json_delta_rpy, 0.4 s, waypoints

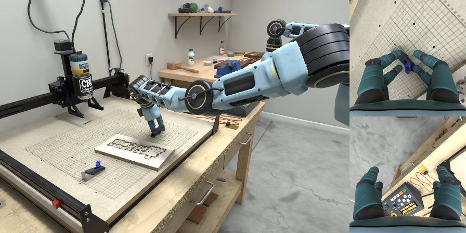R 570 13 209, 0 0 -100, 0 100 0, 112, tips 19 -66 131, 19 66 131, -19 66 131, -19 -66 131. L 579 496 44, 32 -31 -90, -94 -5 -32, 23, tips 19 19 131, 19 -20 131, -19 -20 131, -19 19 131. Camera -309 599 481, 90 -18 -40, -20 -98 0

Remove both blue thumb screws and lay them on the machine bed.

{"right": {"position": {"x": -0.3, "y": 0.2, "z": -0.1}, "rotation": {"roll": 0.1, "pitch": -0.1, "yaw": 0.0}}, "left": {"position": {"x": 8.1, "y": 0.9, "z": 0.2}, "rotation": {"roll": -0.9, "pitch": 8.7, "yaw": 24.1}, "grip": 0.07, "thumb": {"thumb_x": 0.0, "thumb_y": -7.9, "thumb_z": 0.0}, "index": {"index_x": 0.0, "index_y": 7.6, "index_z": 0.0}, "middle": {"middle_x": 0.0, "middle_y": 7.6, "middle_z": 0.0}, "ring": {"ring_x": 0.0, "ring_y": -7.6, "ring_z": 0.0}}}
